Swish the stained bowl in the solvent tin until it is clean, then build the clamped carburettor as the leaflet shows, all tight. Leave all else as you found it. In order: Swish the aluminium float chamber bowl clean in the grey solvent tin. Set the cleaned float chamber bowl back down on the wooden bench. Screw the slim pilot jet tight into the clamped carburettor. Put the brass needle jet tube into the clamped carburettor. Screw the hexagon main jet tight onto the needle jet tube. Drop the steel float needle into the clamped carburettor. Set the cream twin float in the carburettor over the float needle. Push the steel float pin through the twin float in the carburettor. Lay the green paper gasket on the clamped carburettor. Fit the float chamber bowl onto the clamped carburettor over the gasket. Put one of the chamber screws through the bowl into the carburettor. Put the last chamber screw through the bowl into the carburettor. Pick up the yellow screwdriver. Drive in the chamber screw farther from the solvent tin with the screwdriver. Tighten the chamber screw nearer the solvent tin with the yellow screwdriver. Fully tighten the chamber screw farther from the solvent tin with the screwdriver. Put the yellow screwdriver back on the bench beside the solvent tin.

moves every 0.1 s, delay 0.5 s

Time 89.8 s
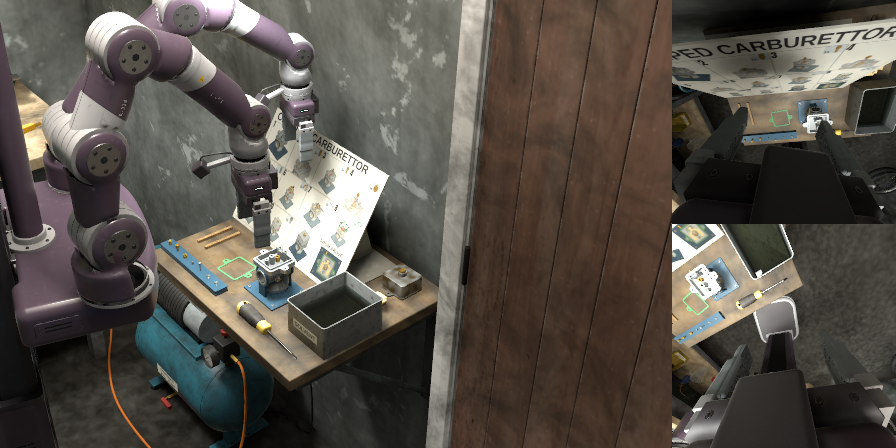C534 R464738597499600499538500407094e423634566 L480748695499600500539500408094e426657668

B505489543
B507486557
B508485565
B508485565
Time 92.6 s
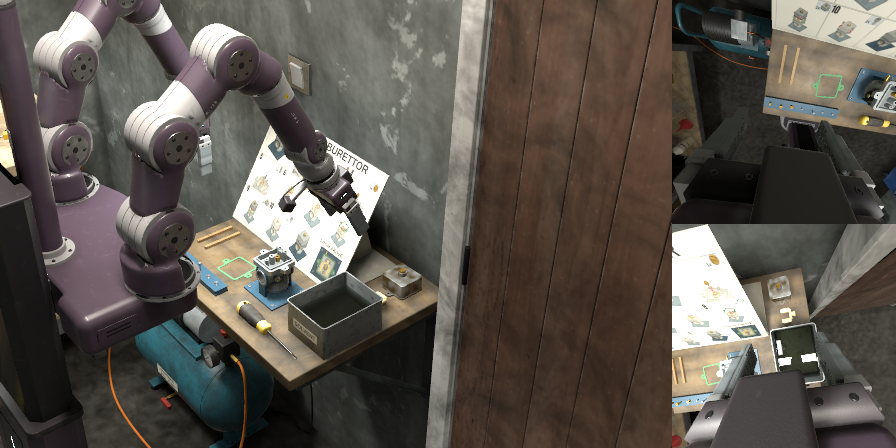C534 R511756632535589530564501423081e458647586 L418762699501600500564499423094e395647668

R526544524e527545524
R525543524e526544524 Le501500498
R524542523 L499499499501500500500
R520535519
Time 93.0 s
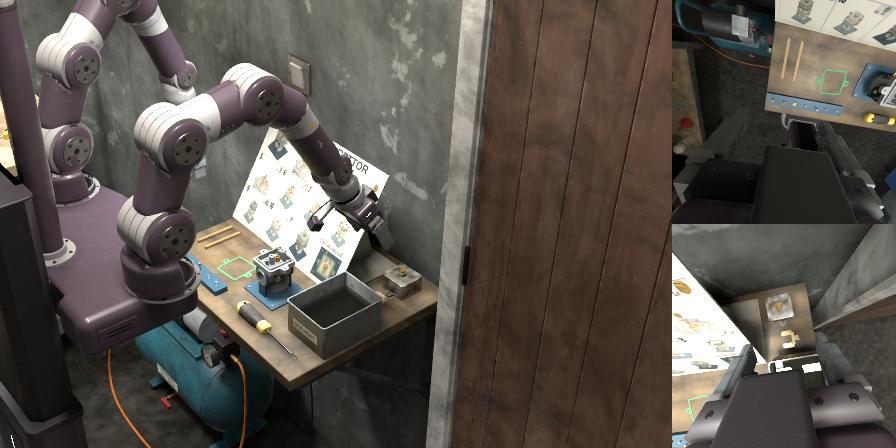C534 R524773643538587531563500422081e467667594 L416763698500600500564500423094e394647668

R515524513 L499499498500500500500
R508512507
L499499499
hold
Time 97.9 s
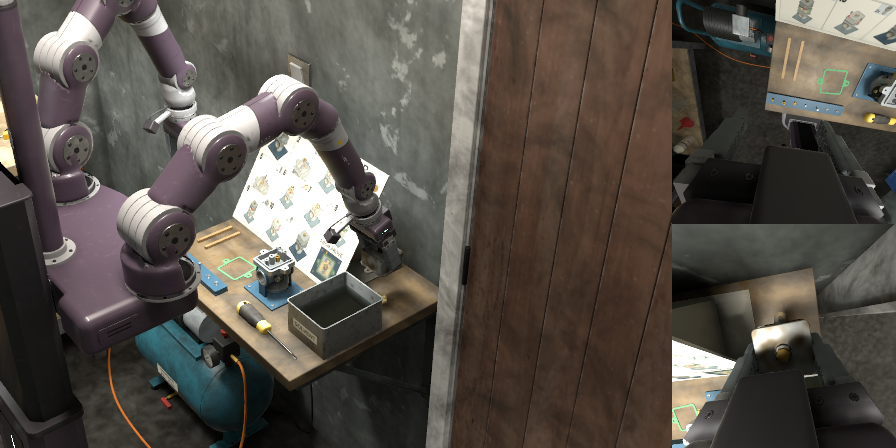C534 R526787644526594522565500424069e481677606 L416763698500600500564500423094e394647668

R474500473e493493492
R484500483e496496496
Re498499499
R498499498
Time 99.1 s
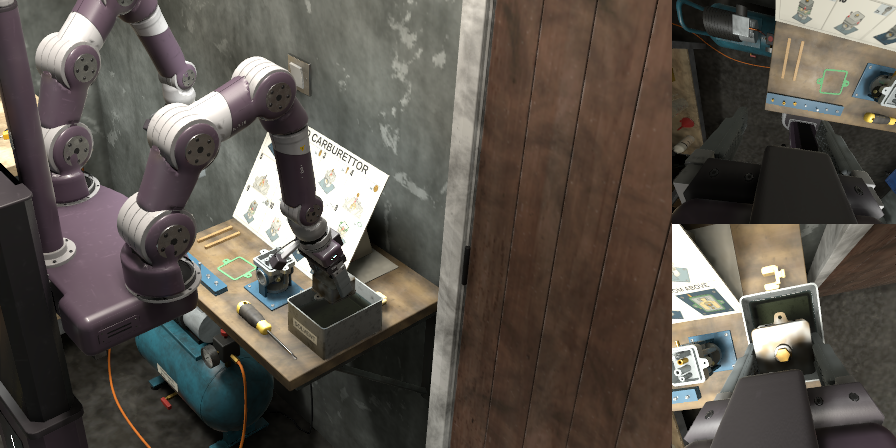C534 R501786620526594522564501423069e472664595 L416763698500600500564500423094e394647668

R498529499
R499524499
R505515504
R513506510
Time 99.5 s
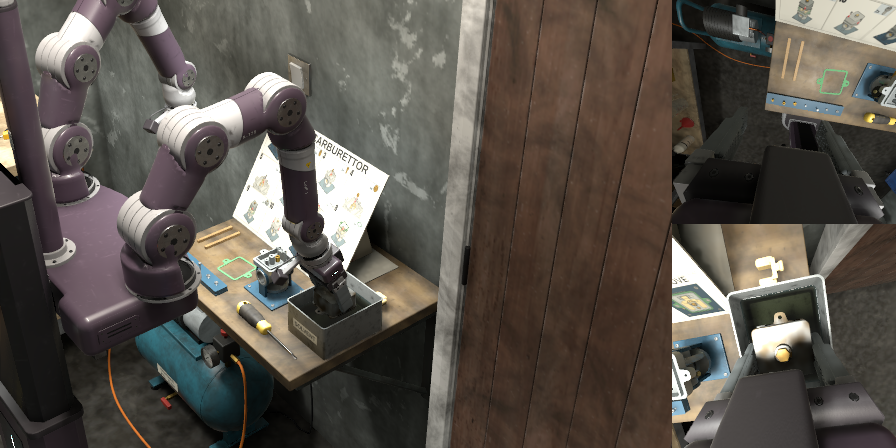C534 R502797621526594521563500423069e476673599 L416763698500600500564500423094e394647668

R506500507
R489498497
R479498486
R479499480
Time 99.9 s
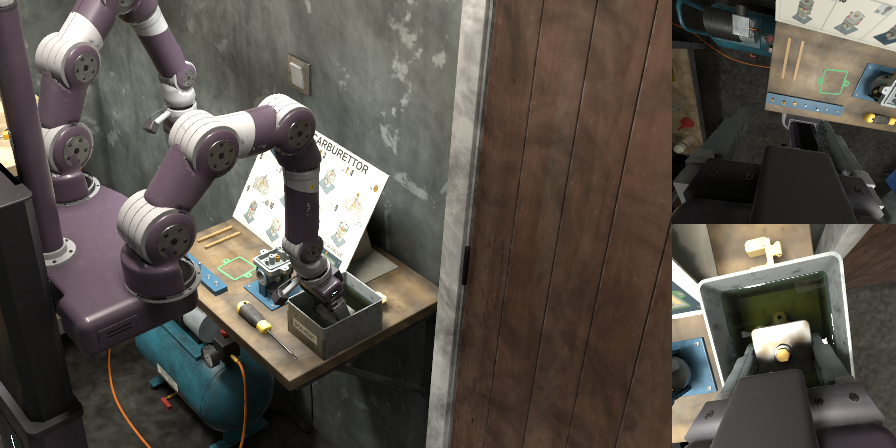C534 R502809621526594521563500423069e479685603 L416763698500600500564500423094e394647668

R494499487
R512499500
R521499512
R519499518
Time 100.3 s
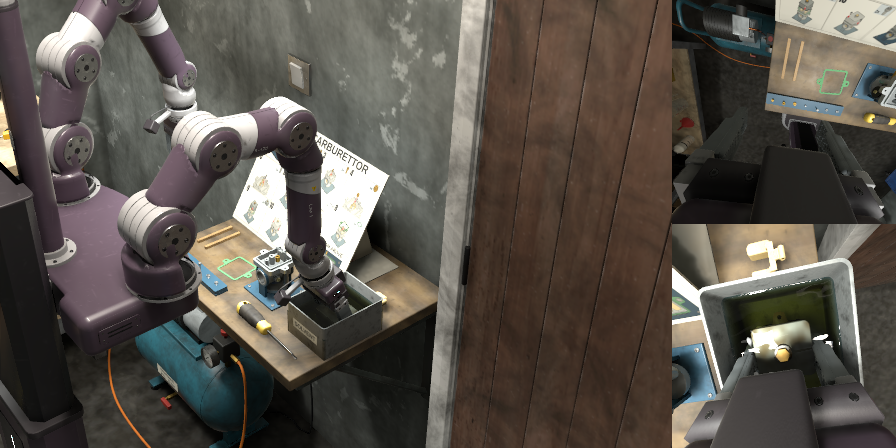C534 R502810622526594521563500423069e480687604 L416763698500600500564500423094e394647668

R505499512
R487498499
R478498487
R479499480
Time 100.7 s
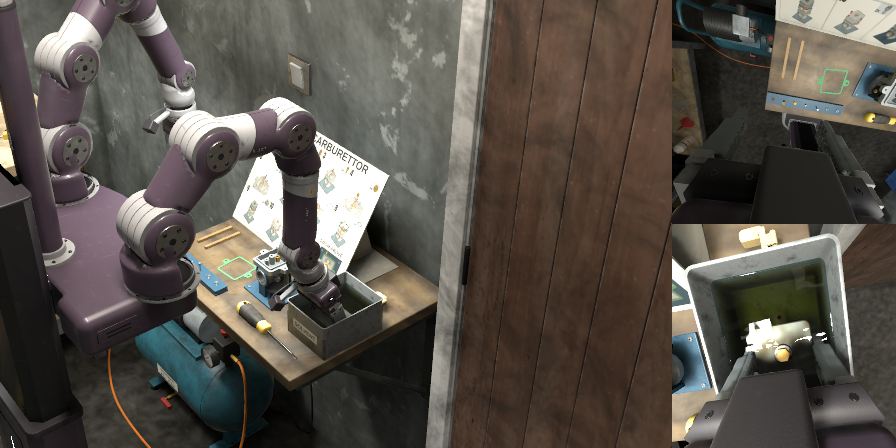C534 R502810619526594521563500423069e480686602 L416763698500600500564500423094e394647668

R494500486
R512500499
R521499512
R519499519
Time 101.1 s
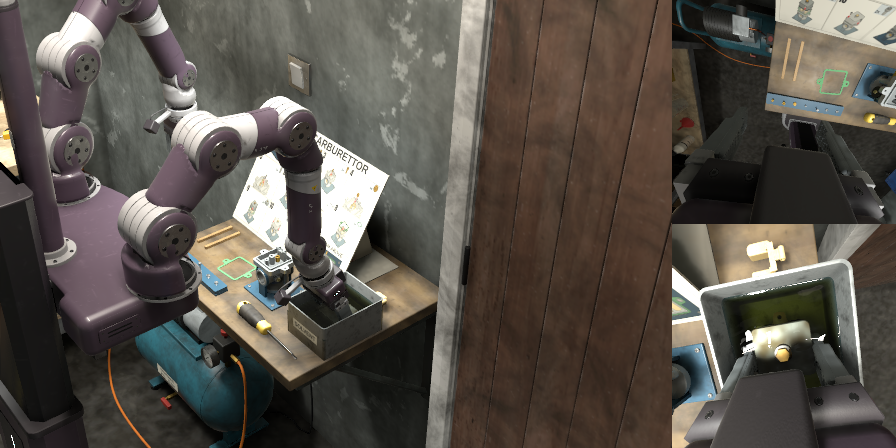C534 R502810622526594521563500423069e480687604 L416763698500600500564500423094e394647668

R504498512
R486498498
R478498487
R479500480
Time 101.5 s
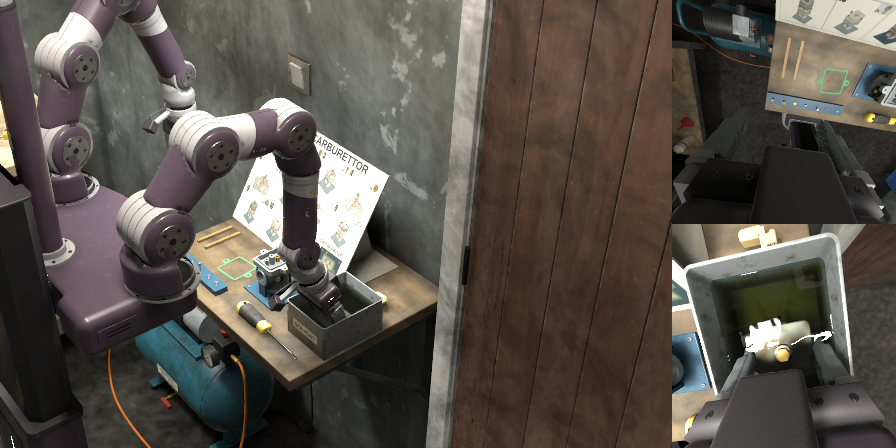C534 R502810619526594521563500423069e480686602 L416763698500600500564500423094e394647668

R495500487
R513500499
R521499512
R519499519
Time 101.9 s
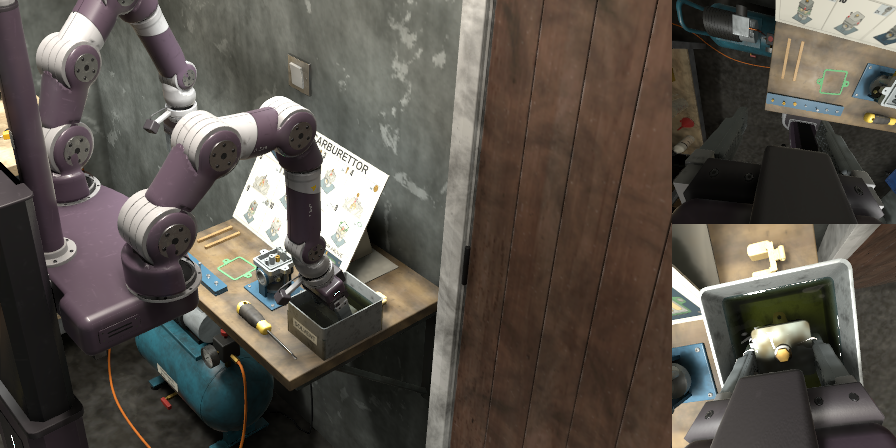C534 R501810622526594521563500423069e479686604 L416763698500600500564500423094e394647668

R504498512
R486498498
R478498486
R479499480
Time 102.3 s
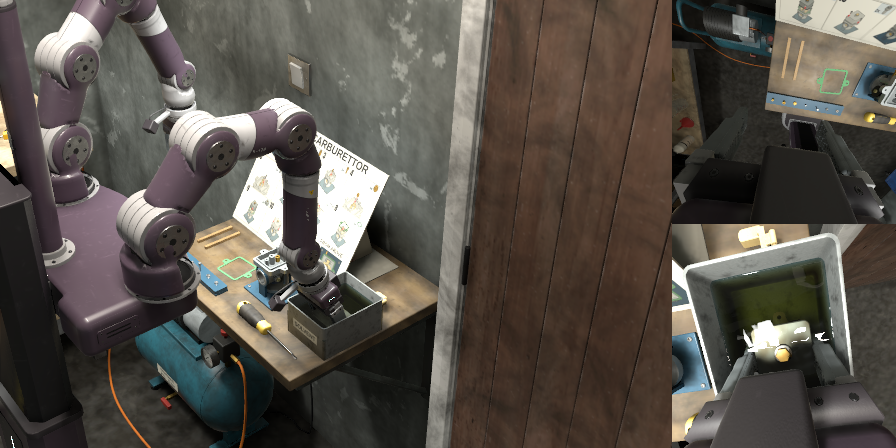C534 R502810619526594521563500423069e480686602 L416763698500600500564500423094e394647668

R493499488
R509500503
R513500509
R507499506
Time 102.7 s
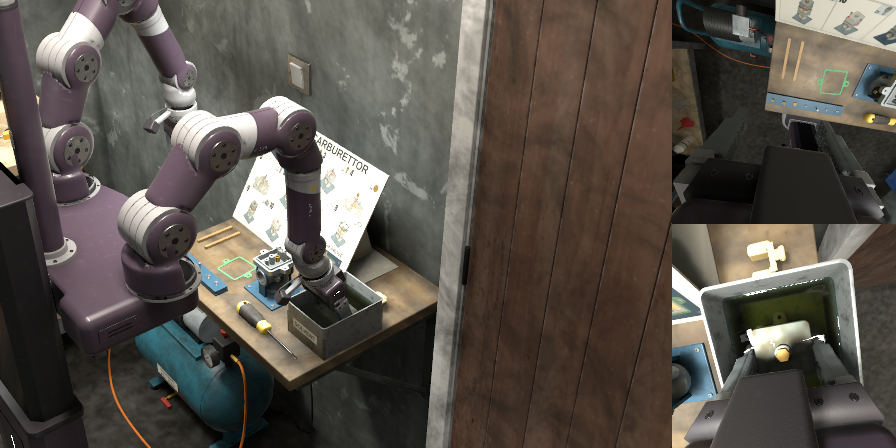C534 R502810622526594521563500423069e479687604 L416763698500600500564500423094e394647668

hold
hold
R507499506
R513499511
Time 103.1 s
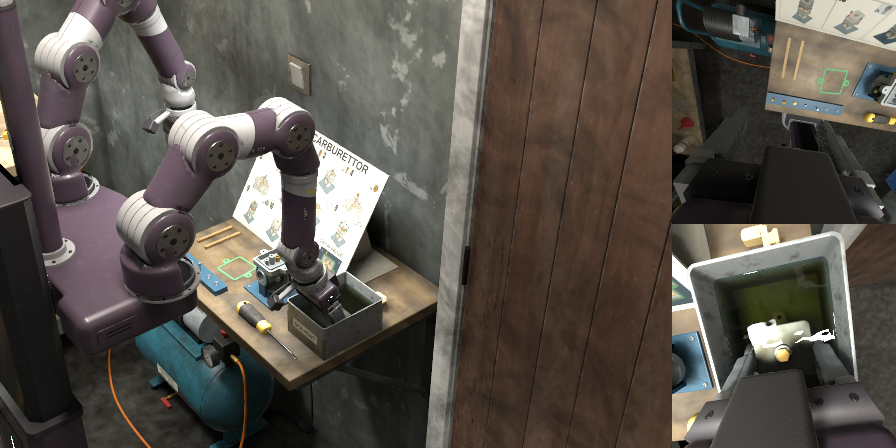C534 R501810620526594521563500423069e479686602 L416763698500600500564500423094e394647668

R502499505
R485499494
R478499484
R483499480
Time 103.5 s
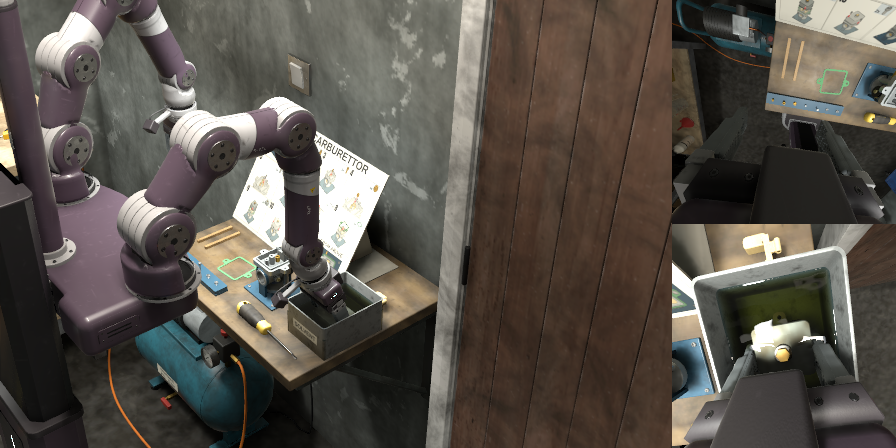C534 R502810621526594521563500423069e480686603 L416763698500600500564500423094e394647668

R499499490
R516500504
R521500515
R517499518
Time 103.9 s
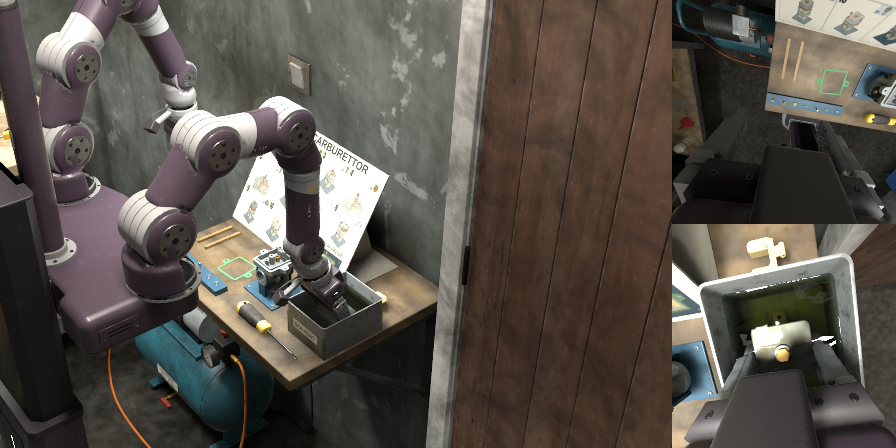C534 R501810622526594521563500423069e479686604 L416763698500600500564500423094e394647668

R499498508
R483498494
R477498484
R483499481
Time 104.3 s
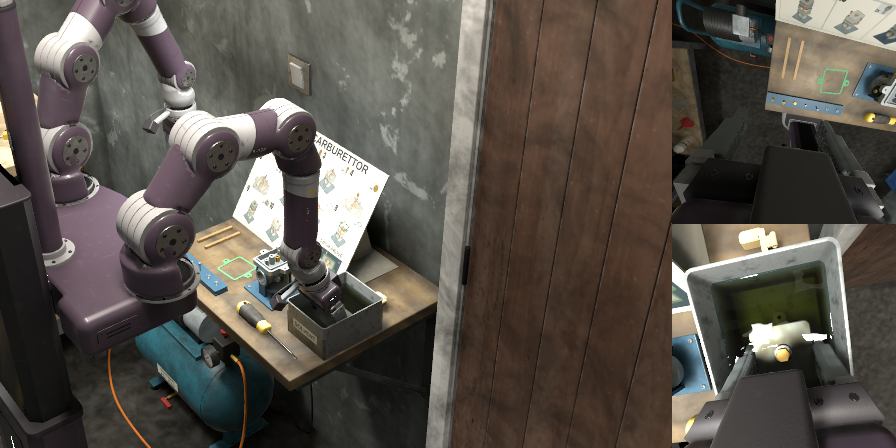C534 R502810620526594521563500423069e480686602 L416763698500600500564500423094e394647668

R500500490
R516500503
R521499515
R516498518
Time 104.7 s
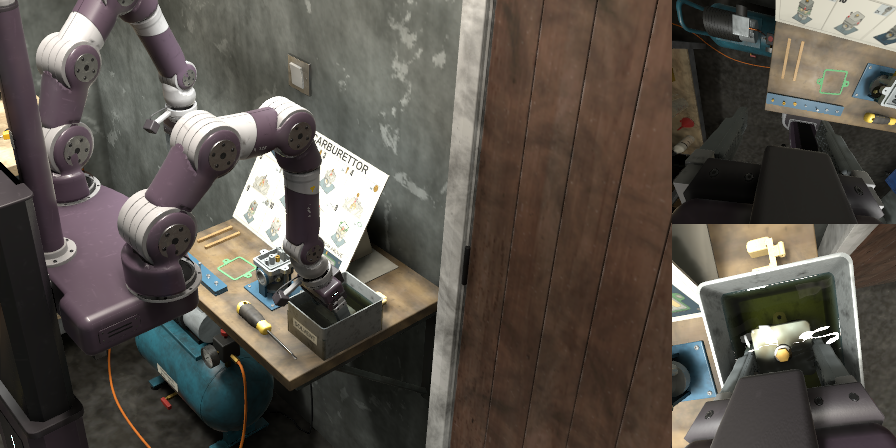C534 R501810621526594521563500423069e479687603 L416763698500600500564500423094e394647668

R499498508
R483498495
R477499484
R482499481
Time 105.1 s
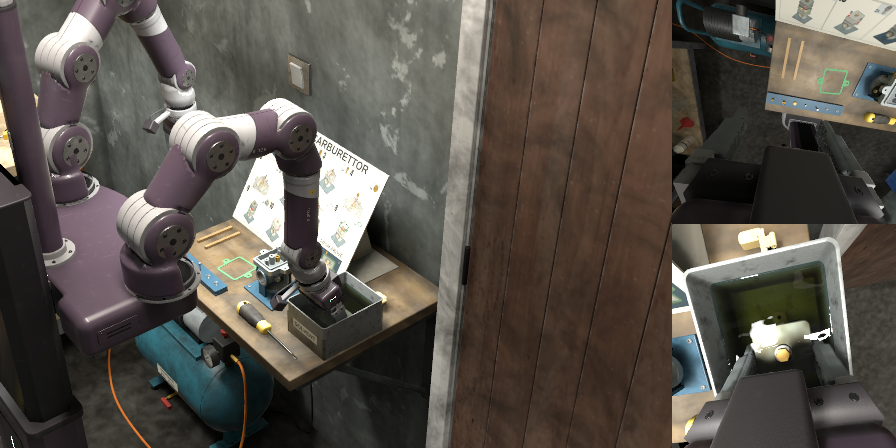C534 R502810619526594521563500423069e480687602 L416763698500600500564500423094e394647668

R500500490 L500499499
R516500503
R521499515
R516498518
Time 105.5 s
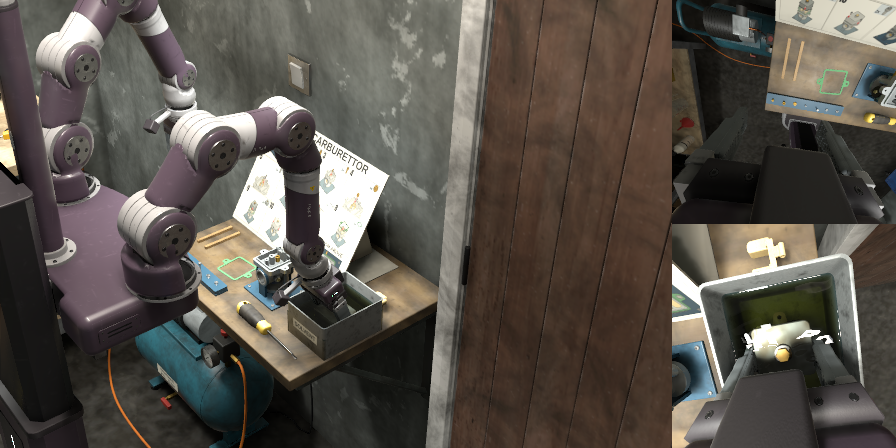C534 R501810621526594521563500423069e479686603 L416763698500600500564500423094e394647668

R499498508
R483499495
R477499484
R483499480
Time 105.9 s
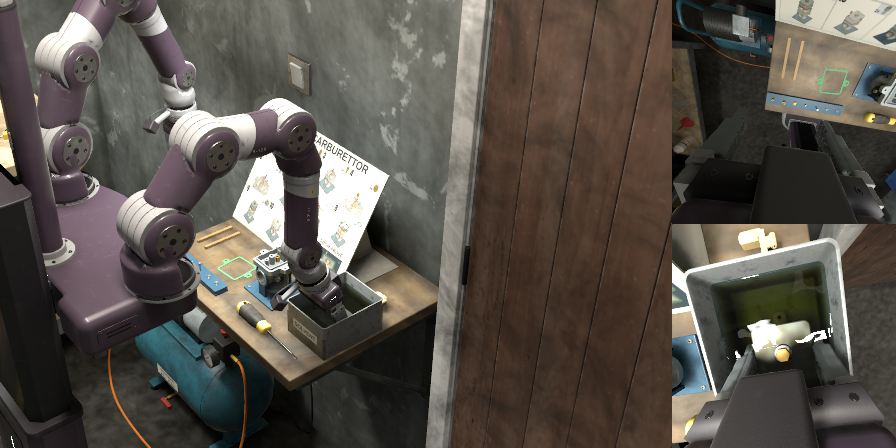C534 R502810619526594521563500423069e480687602 L416763698500600500564500423094e394647668

R500499490
R516500504
R521499515
R516499518
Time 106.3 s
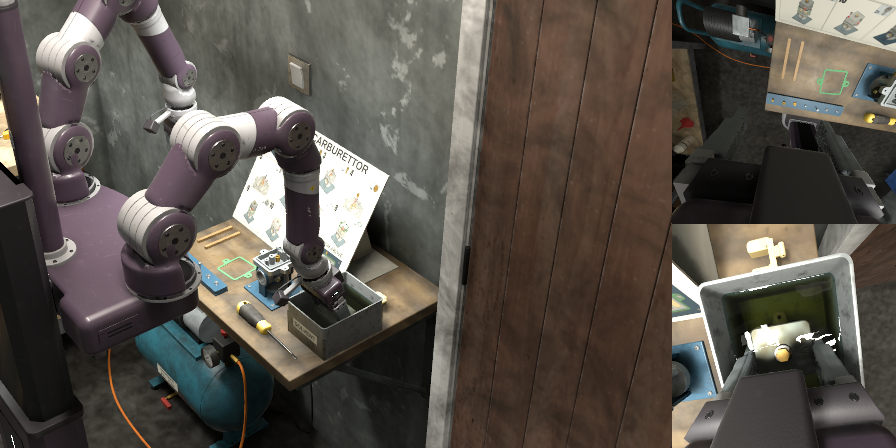C534 R501810621526594521563500423069e479687603 L416763698500600500564500423094e394647668

R499498508
R483498495
R477498484
R483499481
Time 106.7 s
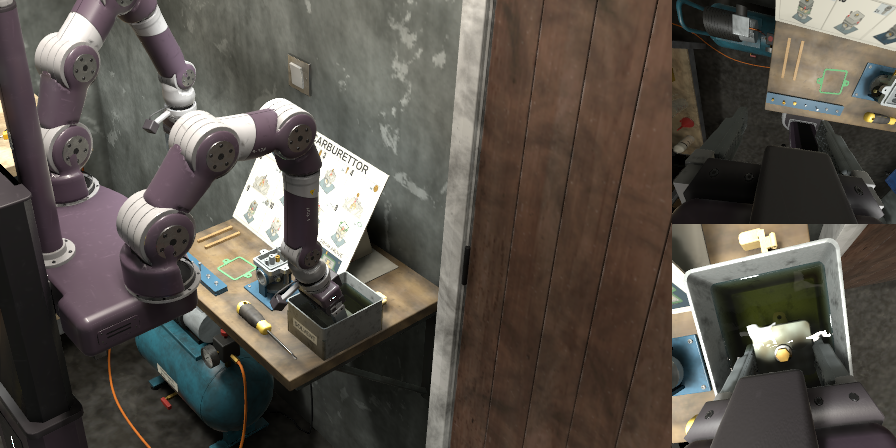C534 R502810620526594521563500423069e480686602 L416763698500600500564500423094e394647668

R500500490
R516500503
R521499515
R516499518
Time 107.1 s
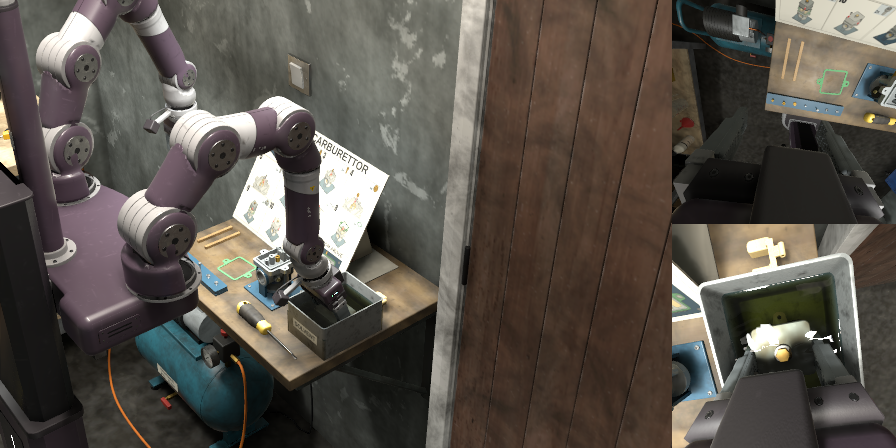C534 R501810621526594521563500423069e479687603 L416763698500600500564500423094e394647668

R499498508
R483498494
R477499484
R482499481
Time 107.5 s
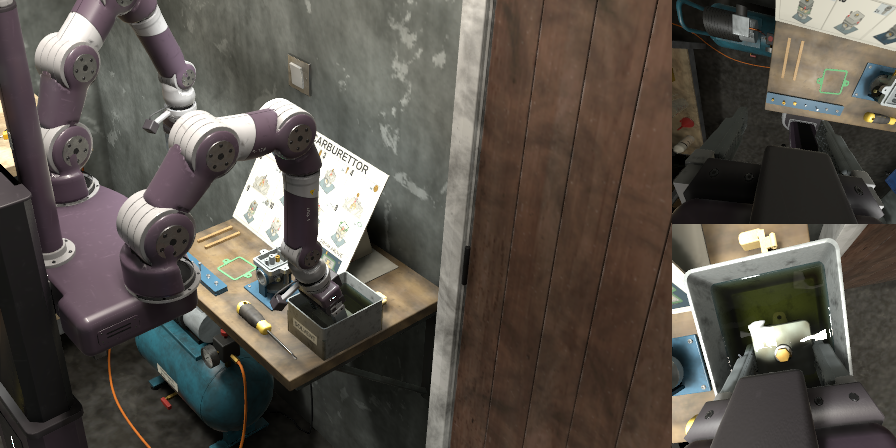C534 R502810619526594521563500423069e480686602 L416763698500600500564500423094e394647668

R498500493
R512500507
R512499509
hold
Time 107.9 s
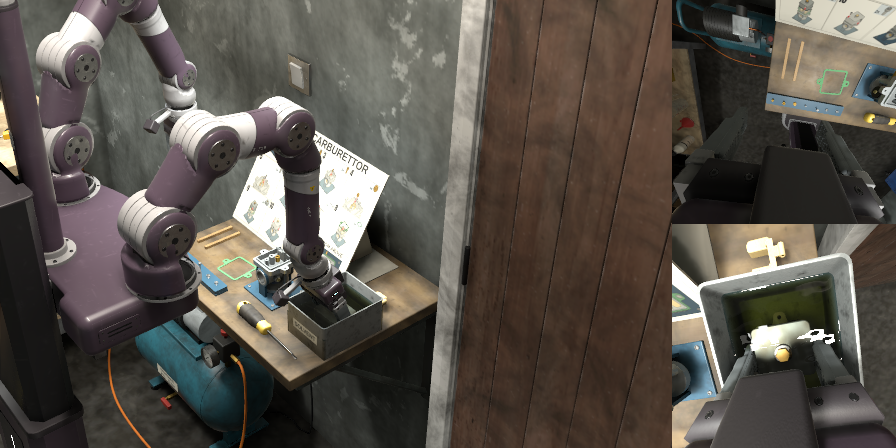C534 R501810621526594521563500423069e479686603 L416763698500600500564500423094e394647668

hold
hold
R508499506
R514499512
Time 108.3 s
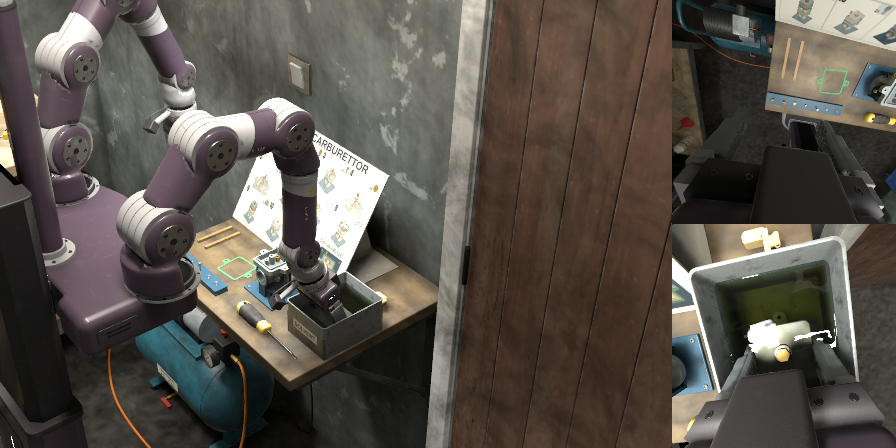C534 R501810620526594521563500423069e479687602 L416763698500600500564500423094e394647668

R502499505
R485499494
R478499484
R483499481
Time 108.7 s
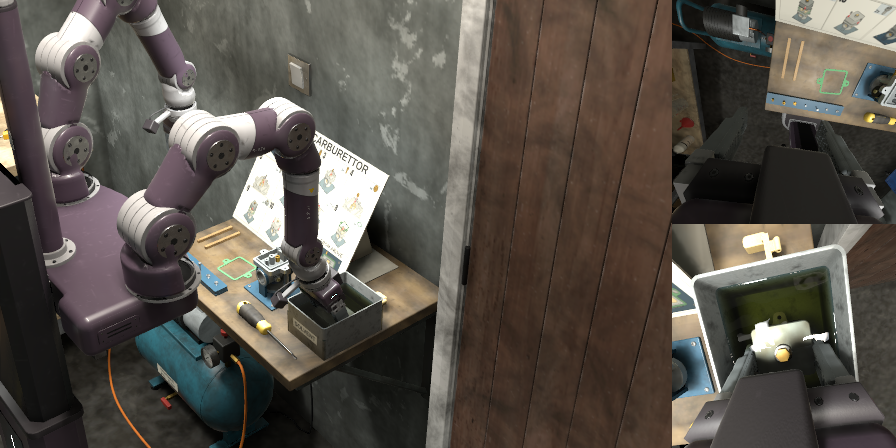C534 R502810620526594521563500423069e479686602 L416763698500600500564500423094e394647668

R499499490
R516499504
R521499515
R516499518
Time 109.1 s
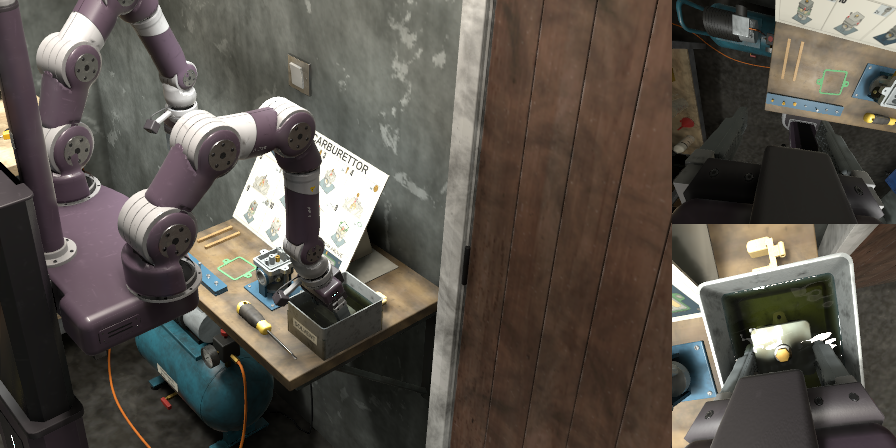C534 R501810622526594521563500423069e479687603 L416763698500600500564500423094e394647668

R499498508
R483498494
R477499483
R483499481
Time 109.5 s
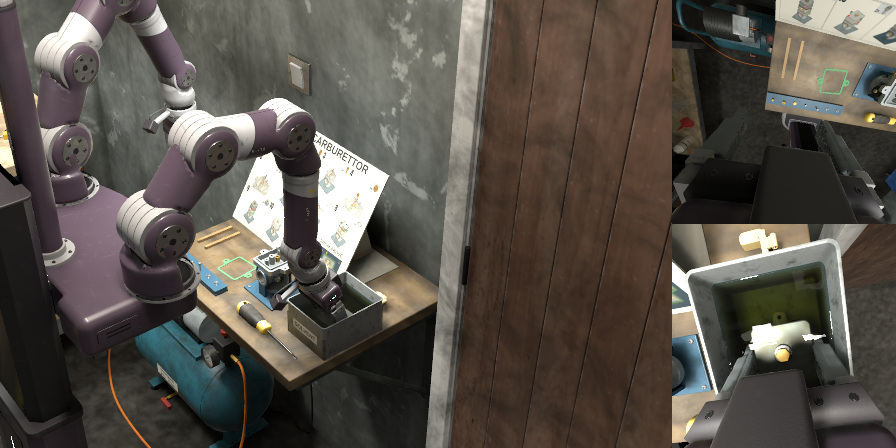C534 R502810620526594521563500423069e480686602 L416763698500600500564500423094e394647668

R500500491
R516500504
R521499515
R516499518
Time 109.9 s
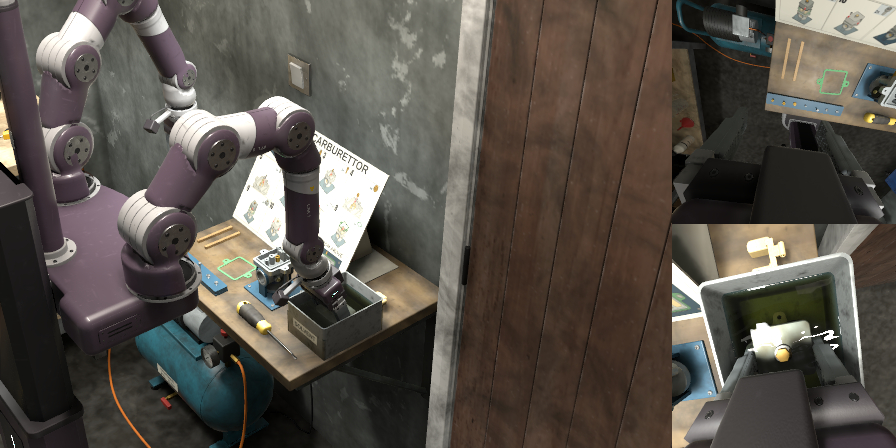C534 R501810621526594521563500423069e479686603 L416763698500600500564500423094e394647668

R499498508
R483498494
R477498483
R483499481
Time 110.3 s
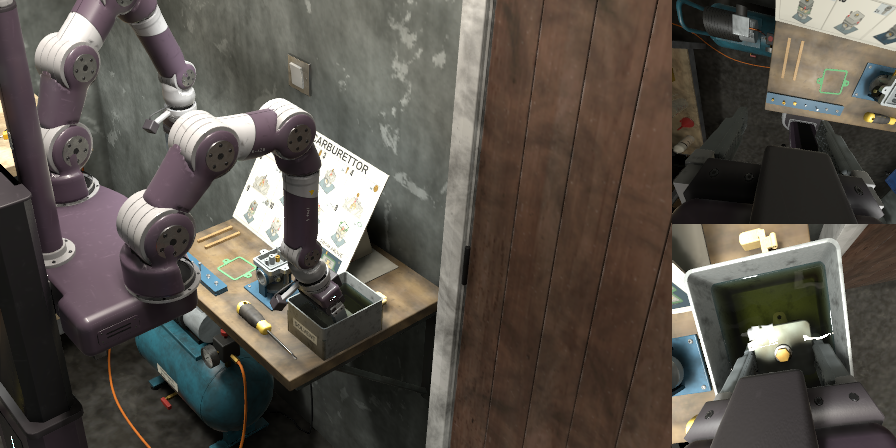C534 R502810620526594521563500423069e480687602 L416763698500600500564500423094e394647668

R500500490
R517500504
R521500515
R515499518
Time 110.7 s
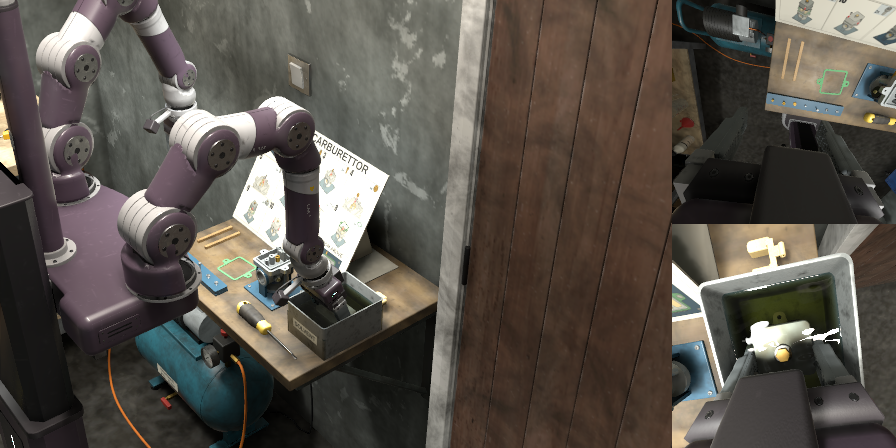C534 R501810621526594521563500423069e479687603 L416763698500600500564500423094e394647668

R499498508
R483498494
R477498484
R483499481
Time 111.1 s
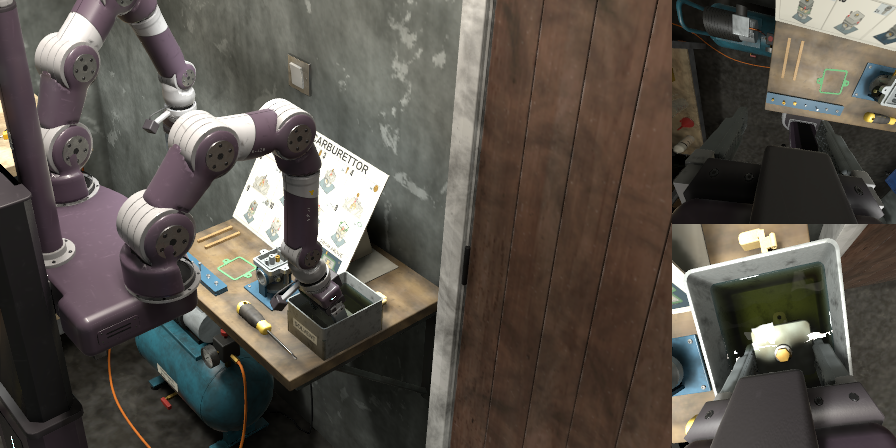C534 R502810620526594521563500423069e480687601 L416763698500600500564500423094e394647668

R500500490
R517500504
R521499515
R515498518
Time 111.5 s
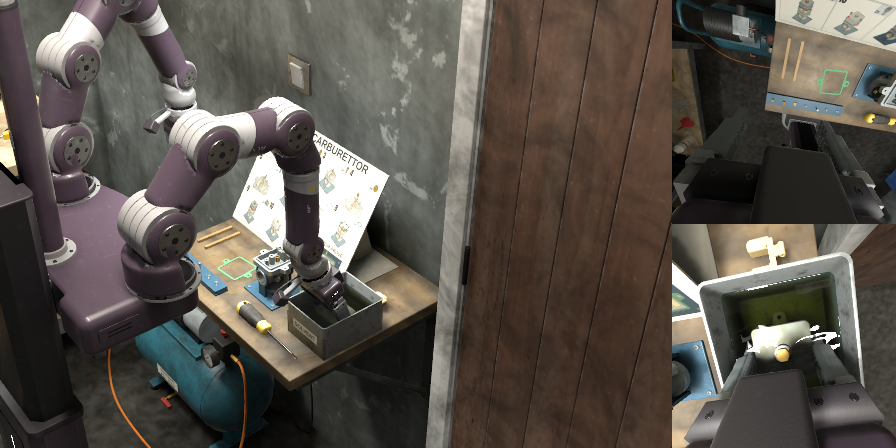C534 R501810621526594521563500423069e479687603 L416763698500600500564500423094e394647668

R499498508
R483499494
R478499484
R483499481
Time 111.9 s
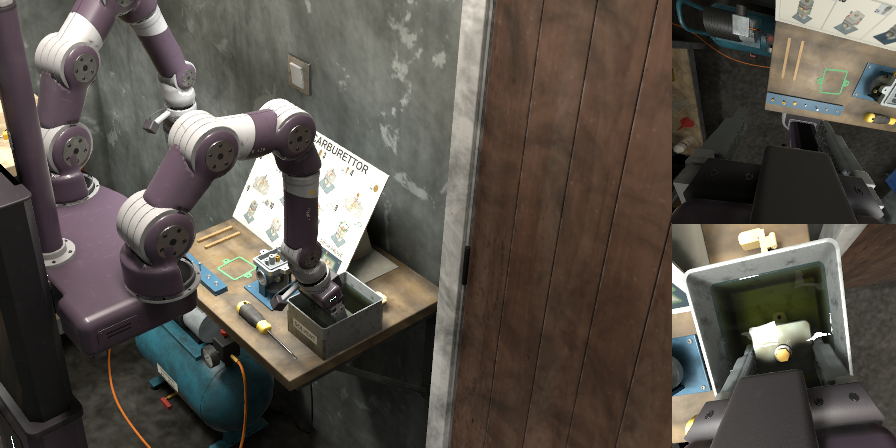C534 R502810620526594521563500423069e480687601 L416763698500600500564500423094e394647668

R500499491
R516499504
R521500515
R516499518
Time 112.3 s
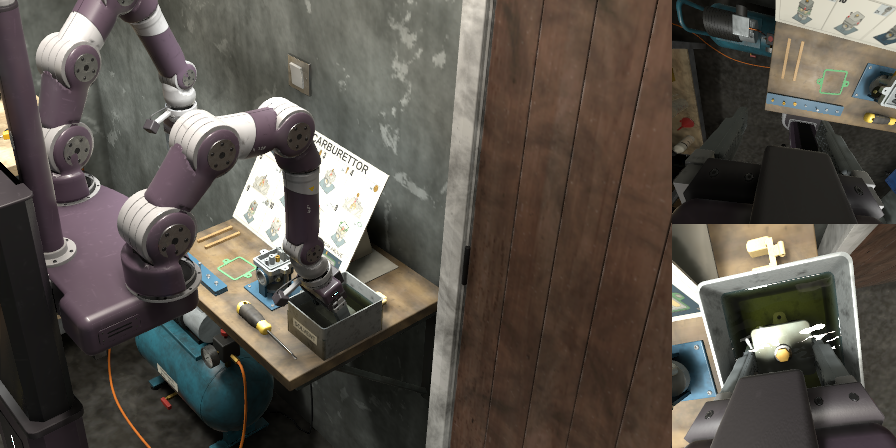C534 R501810621526594521563500423069e479687603 L416763698500600500564500423094e394647668

R499498508
R483498494
R477499484
R482499481
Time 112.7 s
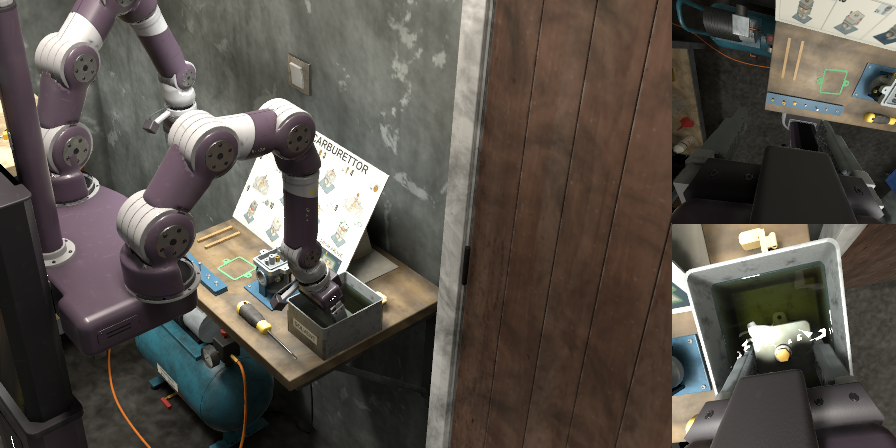C534 R502810620526594521563500423069e480686601 L416763698500600500564500423094e394647668

R498500493
R512499507
R512499509
hold
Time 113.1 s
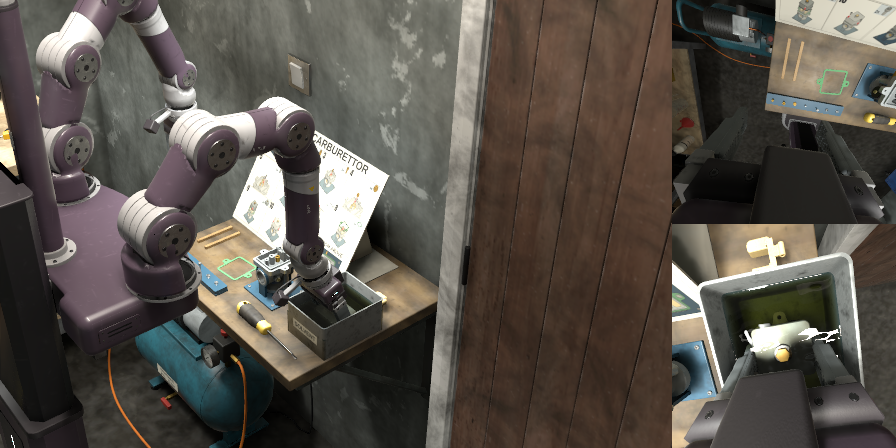C534 R501810621526594521563500423069e479687603 L416763698500600500564500423094e394647668

hold
hold
R499499499
hold
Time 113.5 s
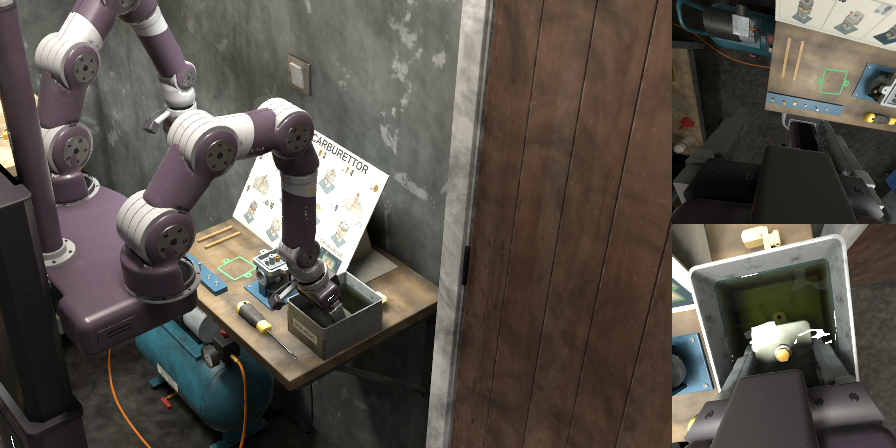C534 R501810620526594521563500423069e479686602 L416763698500600500564500423094e394647668

R500500500
R500500500
hold
hold
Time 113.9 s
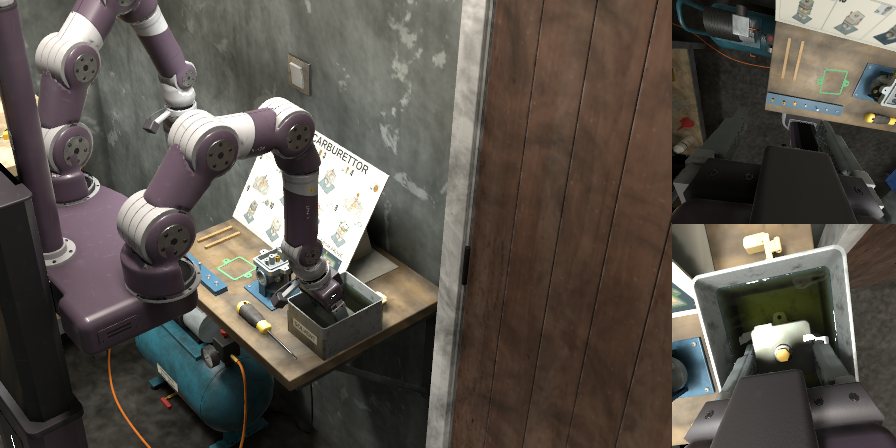C534 R501810620526594521563500423069e479686602 L416763698500600500564500423094e394647668

R508499506
R514499511
R502499505
R485499494
